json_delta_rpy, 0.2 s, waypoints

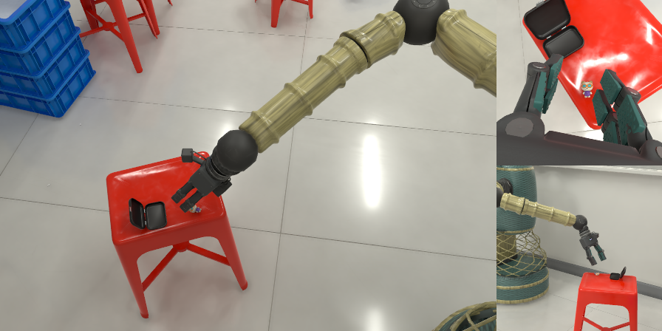R 921 -282 551, 55 0 -83, -38 -89 -25, 52. Camera 668 250 1419, 11 -59 -80, -99 -16 -3

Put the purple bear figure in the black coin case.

{"arm": {"position": {"x": -21.2, "y": -4.2, "z": -2.8}, "rotation": {"roll": -11.2, "pitch": -2.4, "yaw": 11.8}}}
